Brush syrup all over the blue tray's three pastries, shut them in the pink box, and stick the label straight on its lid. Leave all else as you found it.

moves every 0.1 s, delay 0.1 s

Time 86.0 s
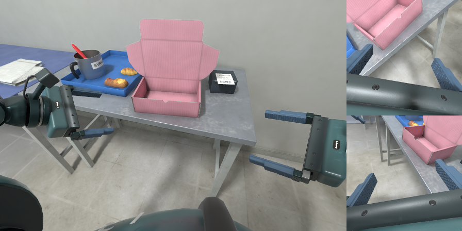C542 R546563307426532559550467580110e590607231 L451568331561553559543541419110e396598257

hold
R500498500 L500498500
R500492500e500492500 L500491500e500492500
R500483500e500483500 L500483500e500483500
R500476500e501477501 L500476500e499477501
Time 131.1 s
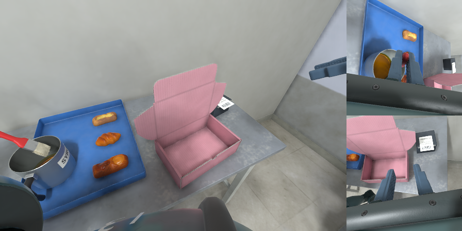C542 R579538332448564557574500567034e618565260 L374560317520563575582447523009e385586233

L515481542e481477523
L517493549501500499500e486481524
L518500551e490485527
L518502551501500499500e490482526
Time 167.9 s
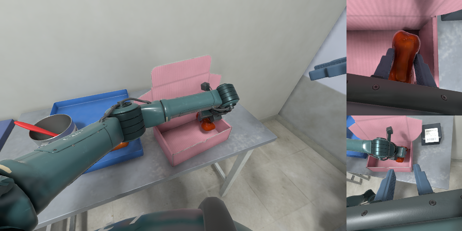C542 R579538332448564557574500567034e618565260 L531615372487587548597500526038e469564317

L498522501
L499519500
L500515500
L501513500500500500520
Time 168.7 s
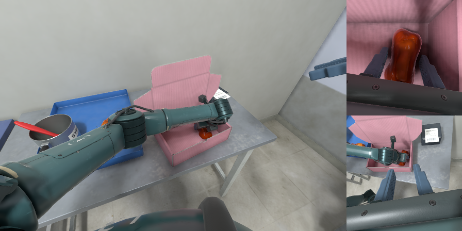C542 R579538332448564557574500567034e618565260 L530627373487587548597500526058e470568315

hold
L500490500
L500479499
L500466497
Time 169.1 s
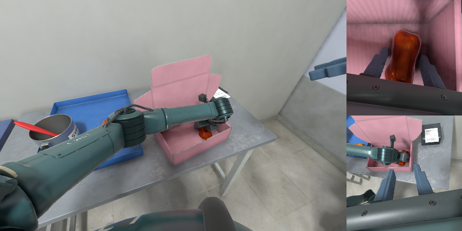C542 R579538332448564557574500567034e618565260 L530624373487587548597500526058e470567315

L498459494500501500527
L490457489500503500500
L480462482500505500500
L468472475500508500500
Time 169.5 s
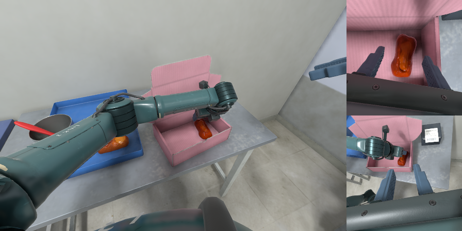C542 R579538332448564557574500567034e618565260 L526606368489586549598500522080e460561320

L460480471500510501500
L456485469500511501500
L456487468500512501500
L456487468500512501500
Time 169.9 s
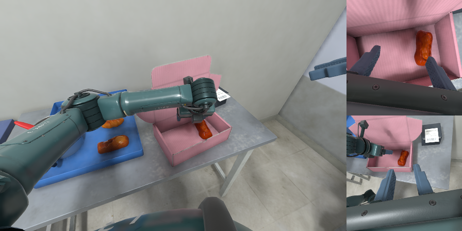C542 R579538332448564557574500567034e618565260 L509599355497586551600500506085e437561322

L457487469500511500500
L454490471499512500500
L452494476499514501500
L449500484499517501500
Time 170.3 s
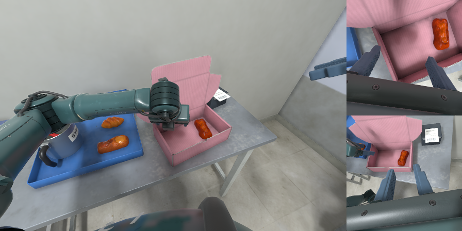C542 R579538332448564557574500567034e618565260 L493594344505586550600500491085e420560319

L449507492499518500500
L449514502499519500500
L452517510500519500500
L453520516500519500500
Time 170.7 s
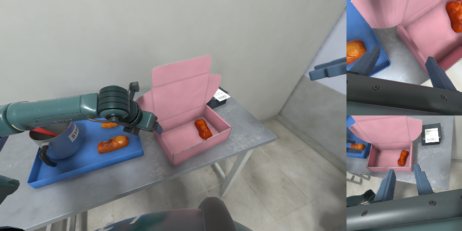C542 R579538332448564557574500567034e618565260 L472598342517587546594500465085e393556303

L455520520500519500500
L456518524500519500500
L457515526501519499500
L457512529502519499500
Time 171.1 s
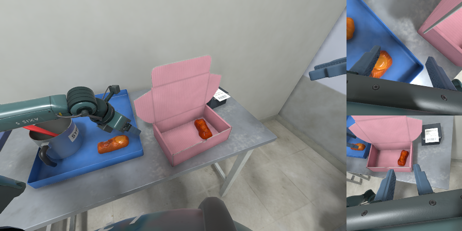C542 R579538332448564557574500567034e618565260 L453606350529587539581499441085e378549286

L457510532503519499500
L459508533503519499500
L460508534502519499500
L461507534502519499500e509505515
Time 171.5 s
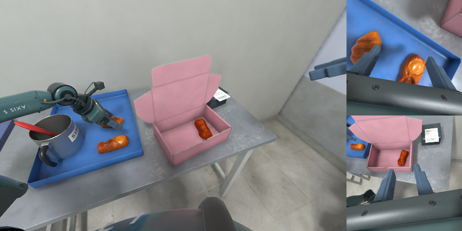C542 R579538332448564557574500567034e618565260 L433610365542585530559499419085e376548283

L462506533503518499500e513509521
L468504527503515499500
L478505518501510500500
L489502510501505500500
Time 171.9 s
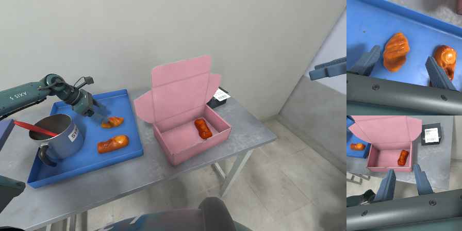C542 R579538332448564557574500567034e618565260 L420612376550584522541499409085e381552291

hold
hold
hold
hold
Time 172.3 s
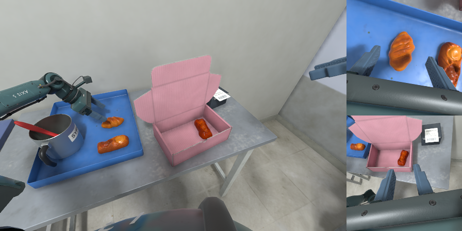C542 R579538332448564557574500567034e618565260 L420612377550584522539500408085e382552292

hold
hold
hold
L501507501500500500497
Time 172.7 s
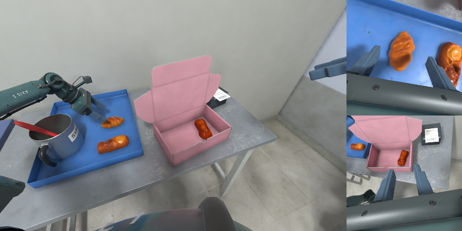C542 R579538332448564557574500567034e618565260 L420612377550584522539500408085e382552292

L504515502500500500496
L507520503
L508522504500500500497
L508520504
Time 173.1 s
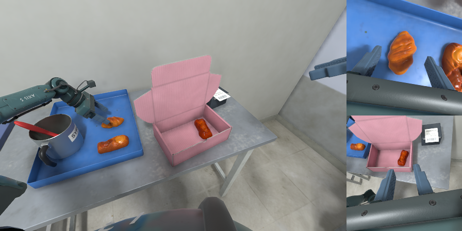C542 R579538332448564557574500567034e618565260 L422620378550584522539500408078e384555294

L509519504500500500497
L508516504
L507513503500500500497
L504507501
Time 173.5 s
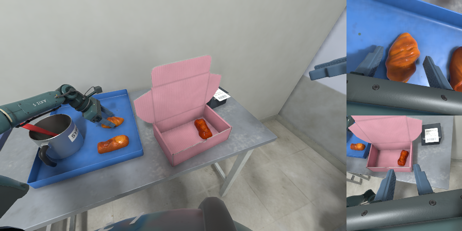C542 R579538332448564557574500567034e618565260 L425626379550584522539500408072e387558296

L502502500500500500497
L500500500
L500500500500500500497
L500500500
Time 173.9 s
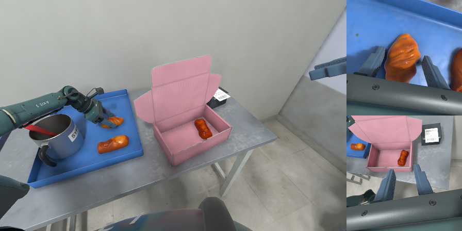C542 R579538332448564557574500567034e618565260 L425627379550584522539500408066e387559297

L500500500500500500497
hold
L500500500500500500497
hold
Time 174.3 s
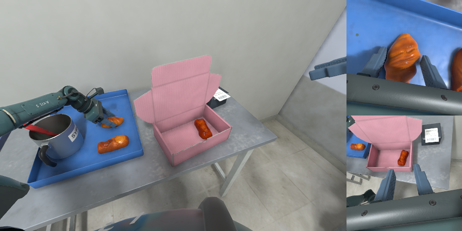C542 R579538332448564557574500567034e618565260 L425627379550584522539500408060e387559297

L500500500500500500497
hold
L500500500500500500497
hold
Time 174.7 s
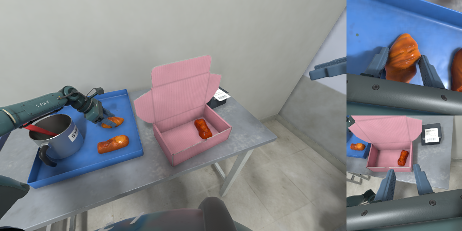C542 R579538332448564557574500567034e618565260 L426627379550584522539500408054e387559297

L500500500500500500497
hold
L500500500500500500497
hold
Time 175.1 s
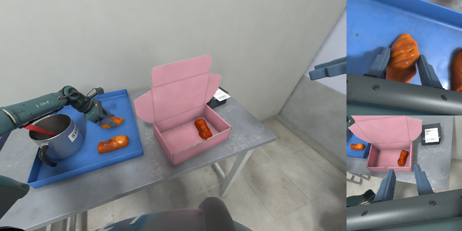C542 R579538332448564557574500567034e618565260 L426627379550584522539500408049e387559297

L500500500500500500497
hold
hold
hold
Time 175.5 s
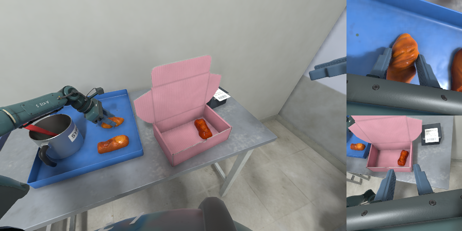C542 R579538332448564557574500567034e618565260 L426627380550584522539500408046e387559297

hold
L500491500
L501481499
L503471493500498500497
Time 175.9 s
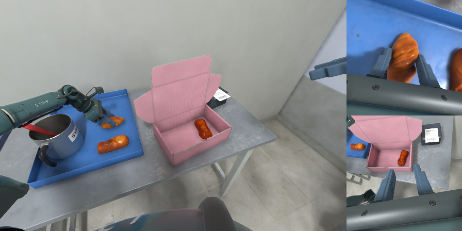C542 R579538332448564557574500567034e618565260 L426623379550584522539500408046e386557296

L507468485499495501496
L513473472498490501509
L519482461498486500497
L522489453498484500500
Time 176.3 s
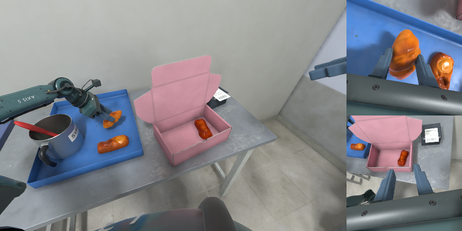C542 R579538332448564557574500567034e618565260 L429613371547585526549500413045e380552290

L524491451498484500500
L525492452498484499500
L525492452497483499500
L526492455497482500500
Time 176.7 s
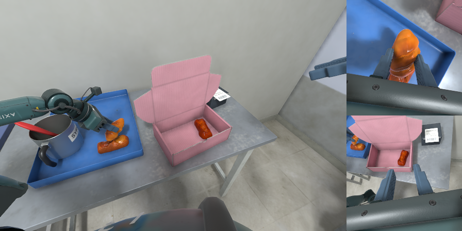C542 R579538332448564557574500567034e618565260 L440609349538586536571498429040e372543275

L529492460497482500500
L533491468498482501500
L537490477498482501500
L540489490499482501500e522522541
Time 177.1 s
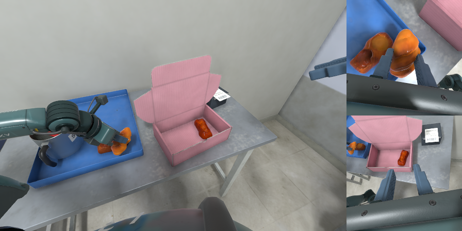C542 R579538332448564557574500567034e618565260 L452606337527587542585499447040e372543276

L544489499499481501500e535526554
L546489508499482502500
L548489515499483502500
L547491520500483502500
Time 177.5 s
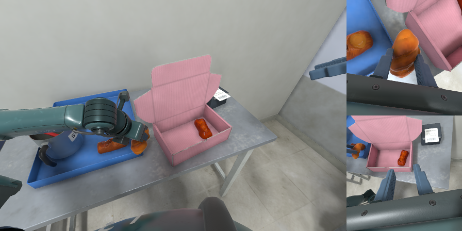C542 R579537332449564557574500567034e618565260 L470601338514587547596500471040e385554296

L547493521500483501500
L547496522500483501500
L546499524501482500500
L545503524501482500500e562503520
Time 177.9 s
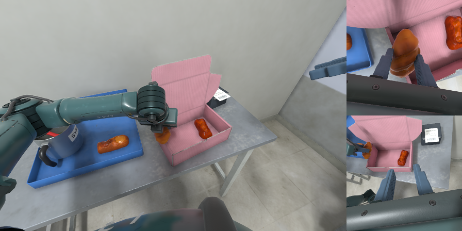C542 R579537332449564557574500567034e618565260 L490598347500587549600502495040e412560315

L544505524500482499500e559491517
L543507524500482499497e557491512
L540509524501482499496e554497505
L532509519501486499500
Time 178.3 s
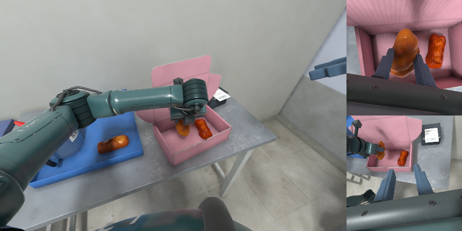C542 R579538332449564557574500567034e618565260 L508601357487587548597502522036e437559322

L522507514501490498500
L511504508
L503502503500499499500
L500500500
